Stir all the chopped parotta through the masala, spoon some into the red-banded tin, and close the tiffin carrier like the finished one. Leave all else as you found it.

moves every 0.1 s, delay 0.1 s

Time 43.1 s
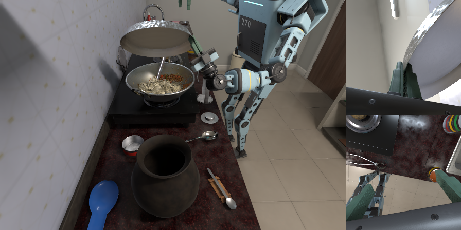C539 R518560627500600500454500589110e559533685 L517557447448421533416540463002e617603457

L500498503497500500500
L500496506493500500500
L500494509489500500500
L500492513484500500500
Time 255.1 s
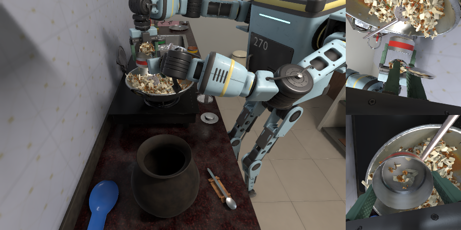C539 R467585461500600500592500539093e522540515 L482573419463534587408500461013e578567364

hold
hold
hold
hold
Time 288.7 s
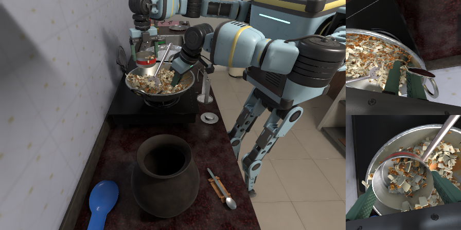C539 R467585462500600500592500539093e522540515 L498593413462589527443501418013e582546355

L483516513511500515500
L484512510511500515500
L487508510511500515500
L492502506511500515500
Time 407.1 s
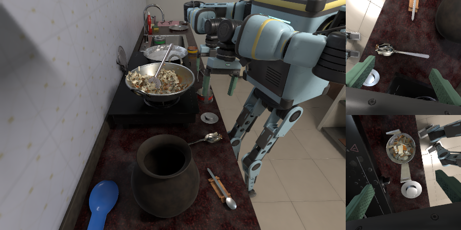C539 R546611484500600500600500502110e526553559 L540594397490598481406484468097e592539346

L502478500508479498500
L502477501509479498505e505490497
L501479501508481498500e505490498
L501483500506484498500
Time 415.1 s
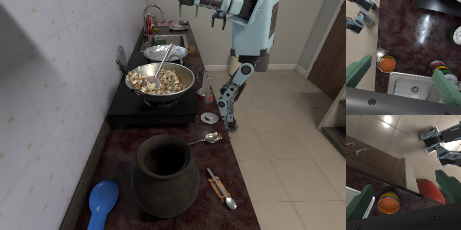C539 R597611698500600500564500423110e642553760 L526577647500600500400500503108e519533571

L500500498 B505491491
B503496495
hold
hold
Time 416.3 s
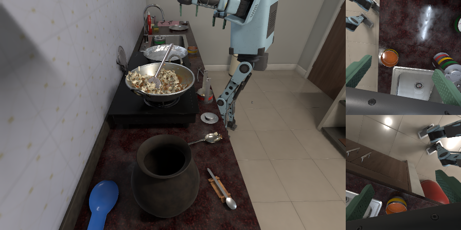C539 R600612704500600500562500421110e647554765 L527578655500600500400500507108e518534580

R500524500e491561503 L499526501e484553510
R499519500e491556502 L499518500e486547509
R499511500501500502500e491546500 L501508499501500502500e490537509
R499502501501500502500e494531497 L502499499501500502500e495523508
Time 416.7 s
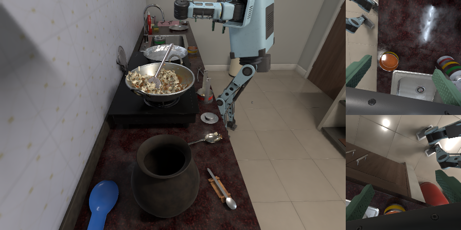C539 R600622704501600499562498421110e644578766 L527589656502600499400502507108e512555584

R500498501e498514497 L501496499e499510504
L500497500
L500502500500500500500
hold
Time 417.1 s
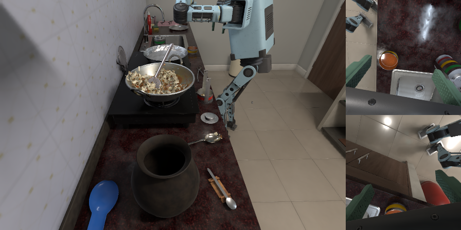C539 R600621704500600500562500421110e642586765 L527587655500600500400500507108e511560586

hold
R495500498500498500500e494495500 L495504498e500497495
R488500496500495500500e487489500 L487507496e500493488
R478500493500491500500e479483498 L476511491500499500500e500488479
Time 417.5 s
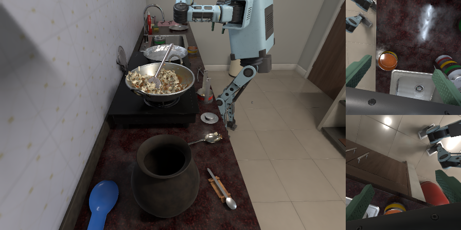C539 R598621703500600500563500423110e641585765 L526588655500600500400500507108e510560585

R470500491500487500500e472483495 L467516487e501485474
R465499489500484500500 L461518485500499500500e502492475
R461499488500483500500 L459519485500498500500
R459499488501482501500 L458519485
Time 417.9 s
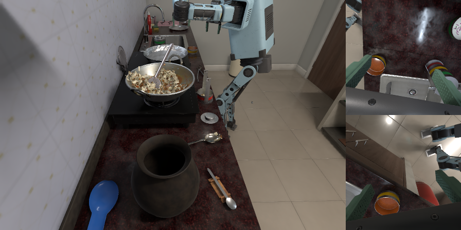C539 R585621699500600500578500438110e630579762 L511595649500600500400500505108e511556575

R459500488501482501500 L458521485500499500500
R458500488500482500500 L458520484500498500500
R458499487500482500500 L458520484
R458500487500482501500 L458520485500499501500
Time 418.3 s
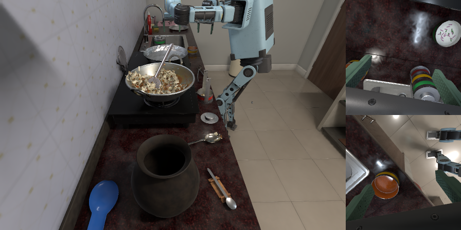C539 R566621694501600500592500461110e615578754 L492604642501600500400501502108e512560569

R458500487500481501500 L458521485500499500500
R459499488500481501500 L458520484500498500500
R459500488500482501500 L458520484
R467510490500486501500 L459519485500499501500
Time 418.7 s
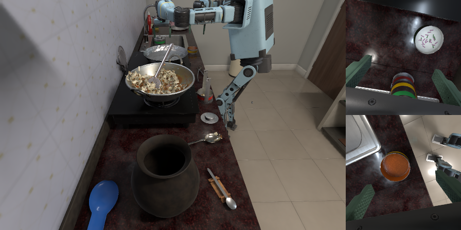C539 R548620688500600500599500489110e603575743 L474613634501600500400501500108e512563568

R477521493500490500500 L459520486500498501500
R488524497500495500500 L467526489
R496519500500498501500 L479531494
R500512500 L490528497
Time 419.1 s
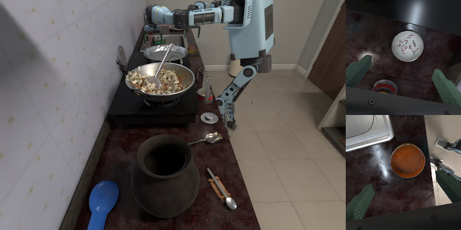C539 R539628685500600500600500502110e597577736 L458623629501600500400501498108e511567573

L497521499
L499511500
L500504500
hold
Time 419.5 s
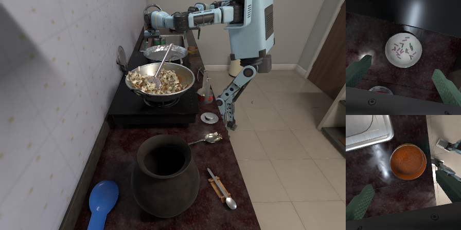C539 R539630685500600500600500502110e597578735 L456631628500600500400500498108e512571575

hold
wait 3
L500500501
hold
hold
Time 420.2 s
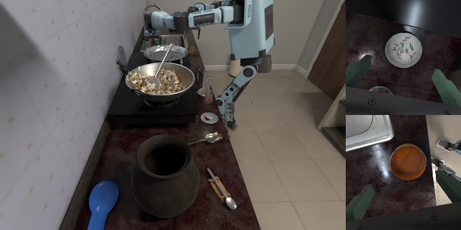C539 R539630685500600500600500502110e597578736 L456631628500600500400500498108e512571575

hold
R502507501 L500507500
R504515501 L500515500
R506525501 L501524499
R506531500 L500529499
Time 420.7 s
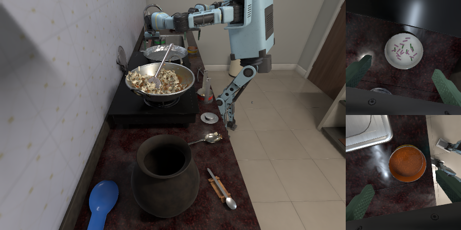C539 R540634686500600500600500502110e598580736 L456634628500600500400500498108e512572576

R505530500 L500530499
R503526501 L500525500
R502524501 L500523500
R501522500 L500522500
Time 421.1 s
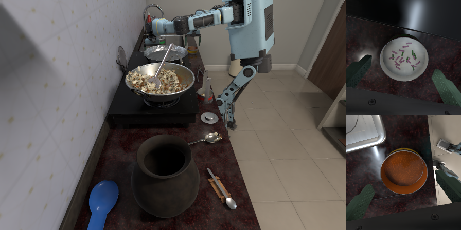C539 R542646686500600500600500502110e600586736 L456646628500600500400500498108e513578577

R500519500 L500518500
R500515500 L500514500
R500508500 L500508500
hold
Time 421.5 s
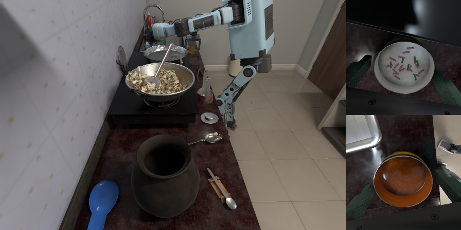C539 R542655686500600500600500502110e601590735 L456655628500600500400500498108e513581580

R500500500
R500500500500500500494 L500500500500500499494
hold
R500500500500500500494 L500500501500500500494
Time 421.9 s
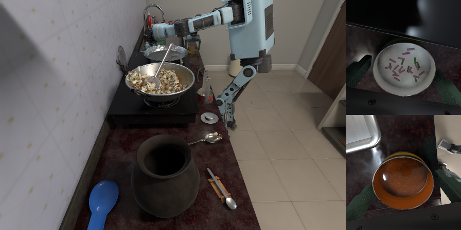C539 R542655686500600500600500502104e601591735 L456655628500600500400500498103e513582580

hold
R500500500500500500494 L500500500500500500494
hold
R500500500500500500494 L500500500500500500494
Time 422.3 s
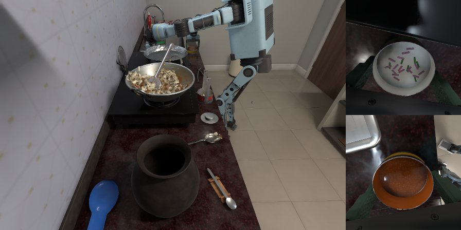C539 R542655686500600500600500502094e601591735 L456655628500600500400500498093e513582580

hold
R500499500500500500494 L500498500500500500494
R500491500 L500490500
R500481500 L500480500
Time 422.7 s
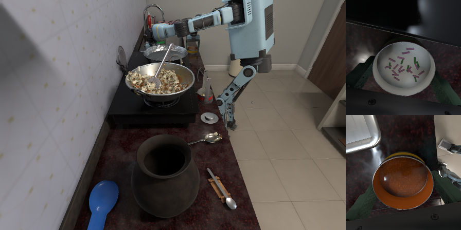C539 R542655686500600500600500502093e601591735 L456655628500600500400500498093e513582580

R500470500 L500470500
R500464500 L500465499
R500469500 L500468500
R501479499 L500478500
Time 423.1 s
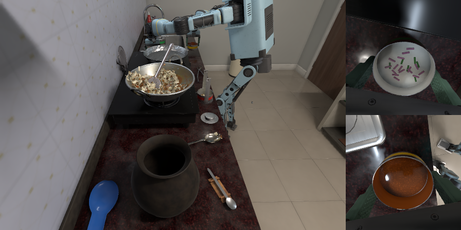C539 R542644686499600500600500502093e600585737 L456644628500600500400500498093e512576577

R500489500 L500489500
hold
L500499500
hold
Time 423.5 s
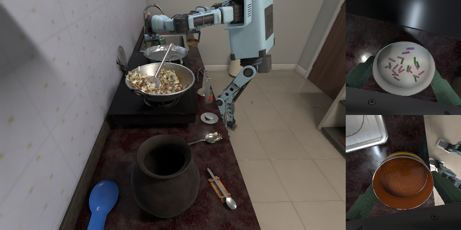C539 R542638686500600500600500502093e600582737 L456638628501600500400501498093e512574576

R501498500500501500500 L500497500
R505493502500503500500 L503491502
R510486506500506500500 L505482504
R517478511500509500500 L509471506
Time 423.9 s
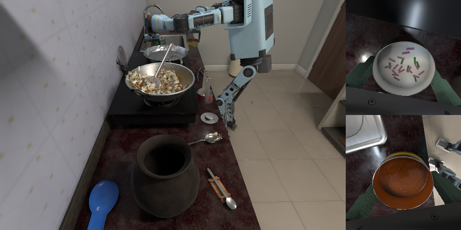C539 R543637686500600500600500500093e600582738 L457636628500600500400500498093e512573576

R521472514500512500500 L513464508
R524469515500513500500 L520464509500502500500
R524469514500514499500 L528469508500505500500
R524469514499514499500 L536476507500508500500
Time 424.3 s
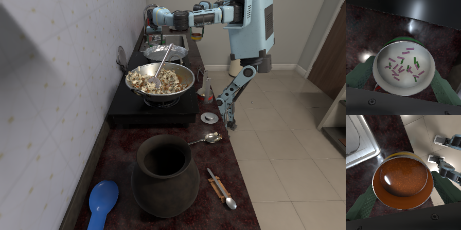C539 R552626692499600500599501483093e606578746 L463622632500600500400500499093e512568573

R524469515500513500500e517481519 L542481507500509500500
R524469515500513500500e517474519 L544484506500510499500
R523469514500513499500e518474517 L544484506500510499500
R523469514500513499500e520471516 L545484507500510500500
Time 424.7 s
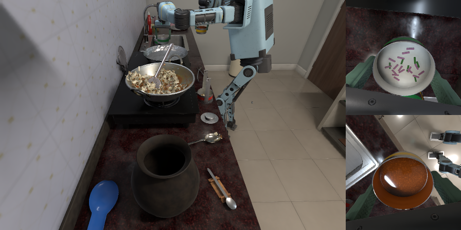C539 R562612698499600500593501463093e613569755 L480614635500600500401500513093e513565566

R522470514500513500500e520472514 L544483507500510500500
R517478511499510500500e517482511 L545485507500510499500
R511485507500506500500 L544484507500510499500
R505491503500503499500 L544484508500510499500
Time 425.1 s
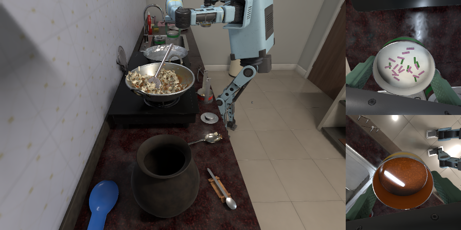C539 R571600704500600500585500447093e622559761 L499607638500600500404500527093e513563563

R502497501500501499500 L544484507500510500500e498491508
L544484507500510500500e498490510
L544484507500510499500e498491515
L543484507500510499500e497492517
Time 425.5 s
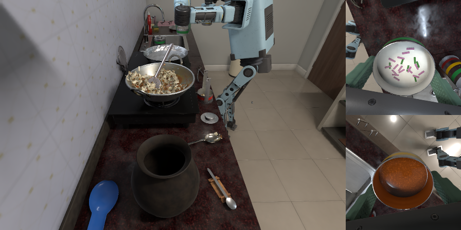C539 R573598705500600500583500444093e623558761 L519600641499600500409499542093e512560566

L540486506500509500500e497492518
L531488505500507500500
L520491504500505499500
L510497502
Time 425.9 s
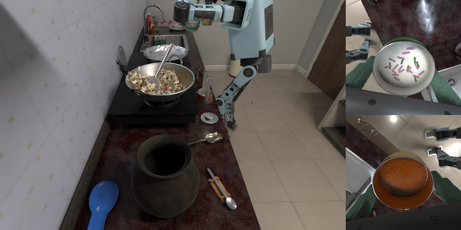C539 R573598705500600500583500444093e623558761 L536594644499600500416499554093e511556574

hold
L500499500500500500500
hold
L500499500
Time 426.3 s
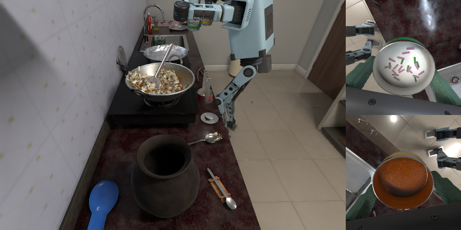C539 R573598705500600500583500444093e623558761 L538593645500600500417500555093e511556575

B498503502
B495508505
B492513509
B489518513
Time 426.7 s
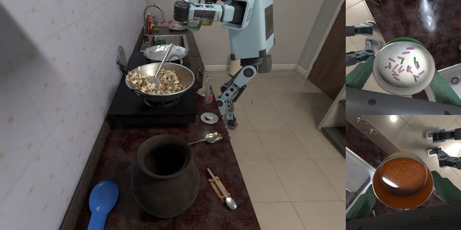C539 R572598703500600500584500445093e622558760 L538593643500600500416500555093e511556573

B486522516
B483526518
B481529520
B480532522
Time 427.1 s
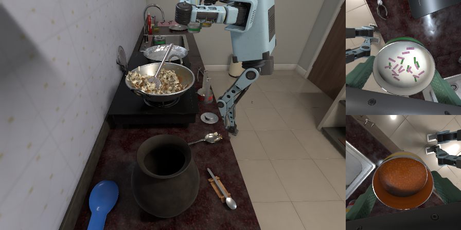C539 R569598689500600500586500449093e616558747 L537593627500600500414500551093e514556556

B478534524
B478535524
B478535525
B478534524
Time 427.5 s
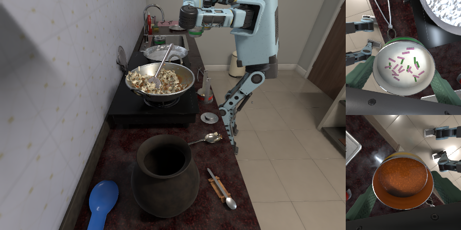C539 R565598666500600500589500455093e607558728 L538593601500600500410500544093e520556529

B478533524
B480531522
B482528520
B484525517
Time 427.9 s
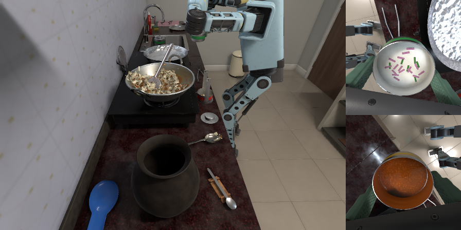C539 R562598642500600500593500462093e600558708 L540593576500600500407500538093e527556503

B487521514
B490517512
B493512509
B496506504
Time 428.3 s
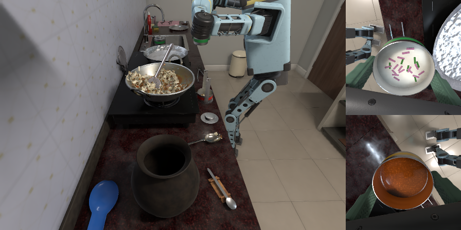C539 R562598628500600500594500466093e596558695 L543593561500600500406500533093e533556487

B498502501
R500500502 B499504502
B498508505
B497514508
